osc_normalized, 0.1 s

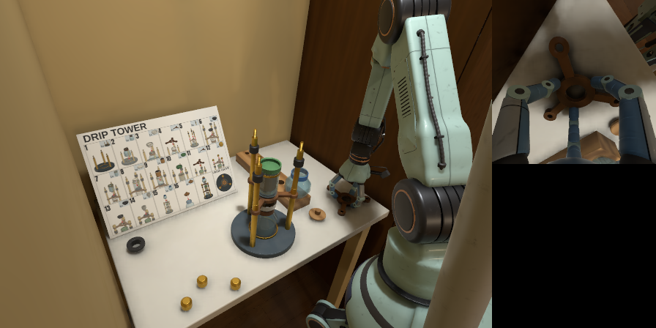R 177 -291 18, 0 0 -100, 12 99 0, 55, tips 0 -32 146, 32 18 146, -32 18 146. Base. Camera 15 539 659, 48 -67 -56, -80 -60 4

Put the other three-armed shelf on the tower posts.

[0.032, 0.039, 0.115, 0.003, -0.001, -0.019, 0.43, 0.000, 0.000, 0.000, 0.000, 0.000, 0.000, 0.000, 0.000, 0.000, 0.000, 0.000, 0.000]
